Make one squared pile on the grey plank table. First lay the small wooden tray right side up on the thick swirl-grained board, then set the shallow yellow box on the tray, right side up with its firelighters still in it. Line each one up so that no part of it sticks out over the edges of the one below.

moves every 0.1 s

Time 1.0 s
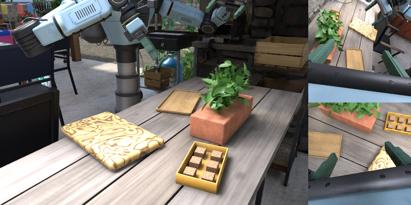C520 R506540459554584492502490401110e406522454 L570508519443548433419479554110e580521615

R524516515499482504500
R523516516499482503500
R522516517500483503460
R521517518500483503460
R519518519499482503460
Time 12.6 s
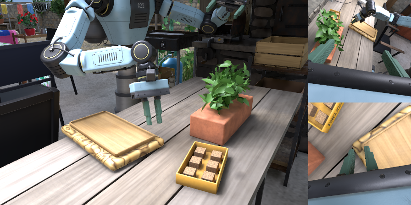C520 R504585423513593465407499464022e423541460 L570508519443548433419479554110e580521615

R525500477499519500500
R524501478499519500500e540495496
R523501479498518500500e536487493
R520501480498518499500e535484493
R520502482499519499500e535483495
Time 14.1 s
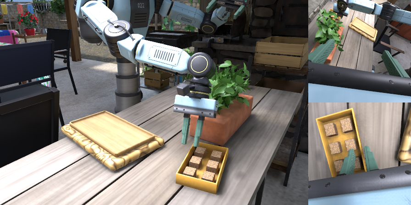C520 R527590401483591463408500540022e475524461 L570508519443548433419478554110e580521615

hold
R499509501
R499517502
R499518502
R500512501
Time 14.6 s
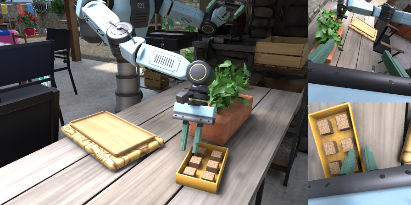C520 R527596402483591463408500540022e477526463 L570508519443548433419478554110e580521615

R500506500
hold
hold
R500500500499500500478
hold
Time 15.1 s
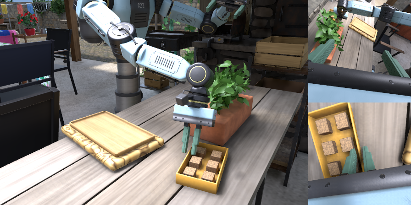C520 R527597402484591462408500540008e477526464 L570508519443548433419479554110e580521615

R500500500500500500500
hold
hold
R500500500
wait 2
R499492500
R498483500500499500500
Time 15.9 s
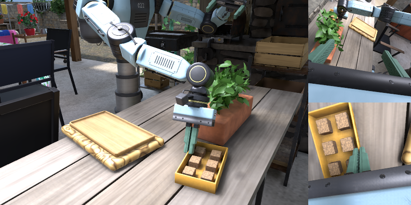C520 R527596402483591463408500540003e476526463 L570508519443548433419478554110e580521615

R493474502500496500500
R486469505500493500500
R476472507500489500500
R468479510501486500500e441496478
R462488513501484500500
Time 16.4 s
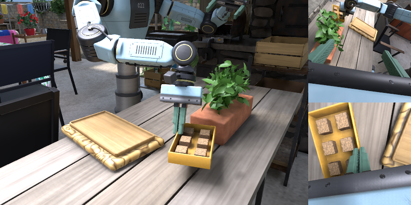C520 R517582405490591460403500525003e453526452 L570508519443548433419478554110e580521615

R460494514500482500500
R460498514500481500500
R461500514501481500500
R461500514500482500500
R460500514500482500500
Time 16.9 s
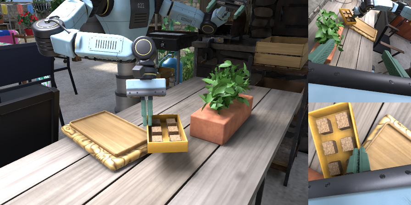C520 R496580413504591459400500491003e421520449 L570508519443548433419478554110e580521615

R460501514500481501500
R461501514500481501500
R461500514500482500500
R460500514501482500500
R460500515500482500500
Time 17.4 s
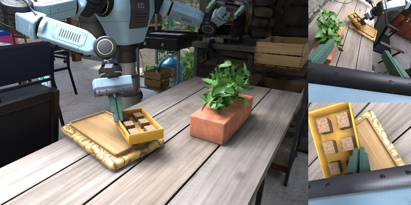C520 R474580421518591463410500457003e396502453 L570508519443548433419478554110e580521615

R461501515500482500500
R464501513500483500500
R468502512500485500500
R476504509500489500500
R484505506500492500500
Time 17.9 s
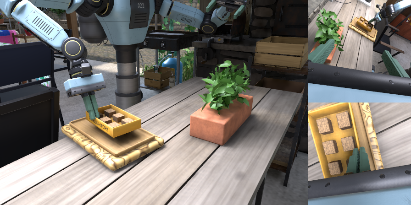C520 R456581428528591469426500433003e386483460 L570508519443548433419478554110e580521615

R491503502
R497501501501499500500
hold
R500500500500500500500
hold
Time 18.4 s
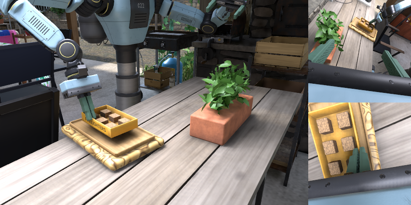C520 R454582429529591471429500430003e385482461 L570508519443548433419478554110e580521615

hold
R501504500
R502509499
R501511499
R501511500
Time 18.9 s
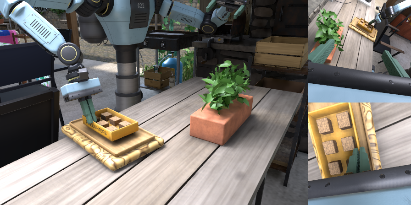C520 R454586428529591471429500430003e386484460 L570508519443548433419478554110e580521615

R500508500
R500505500
hold
hold
hold
R500500500500500500519
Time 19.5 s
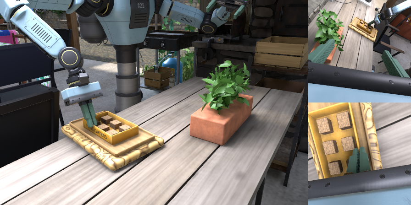C520 R454588428529591471429500430003e386486459 L570508519443548433419478554110e580521615

hold
hold
hold
R500496500
R500490501
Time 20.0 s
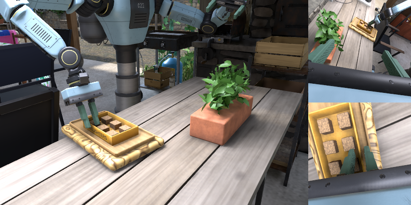C520 R454588428529591471429500430022e386486459 L570508519443548433419478554110e580521615

R500481502
R499472505
R497467512500500500540
R496466522500500500540
R495470528500500500540
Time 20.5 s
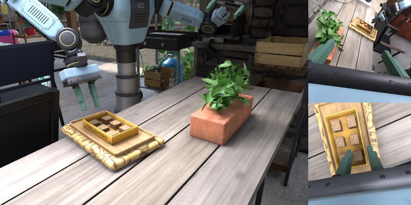C520 R453575432529591471429500430034e383474465 L570508519443548433419478554110e580521615

R495476529500500500540
R495482525500500500540
R497487518500500500540
R498493511
R499497505
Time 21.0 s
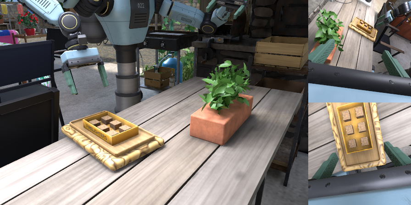C520 R451563445529591470428500430110e379465472 L570508519443548433419478554110e580521615

hold
hold
hold
hold
hold
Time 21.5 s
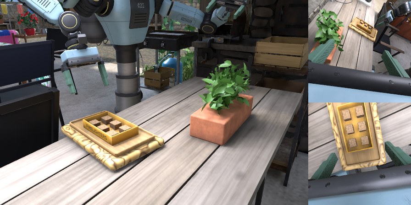C520 R451563446529591470428500430110e379465473 L570508519443548433419478554110e580521615

hold
hold
hold
hold
hold
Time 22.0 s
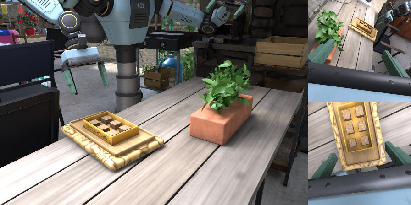C520 R451563446529591470428500430110e379465473 L570508519443548433419478554110e580521615

done
